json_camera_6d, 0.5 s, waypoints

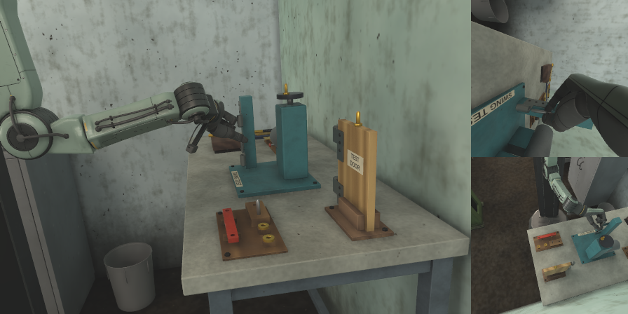R 14 -55 1000, 77 37 53, -45 -27 85, 0, tips 20 45 148, 22 67 150, 8 53 81, -13 49 71. Camera 339, -8 -96 -27
{"arm": {"position": [0.014, -0.055, 1.000], "rotation": [-0.456, 0.889, 0.044, -0.451, -0.273, 0.850], "gripper": 0.000, "thumb": [0.020, 0.045, 0.148], "index": [0.022, 0.067, 0.150], "middle": [0.008, 0.053, 0.081], "ring": [-0.013, 0.049, 0.071]}}

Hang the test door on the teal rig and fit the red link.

{"arm": {"position": [0.016, -0.035, 1.003], "rotation": [-0.456, 0.889, 0.044, -0.451, -0.273, 0.850], "gripper": 0.000, "thumb": [0.020, 0.050, 0.147], "index": [0.022, 0.063, 0.149], "middle": [0.008, 0.052, 0.081], "ring": [-0.013, 0.049, 0.072]}}
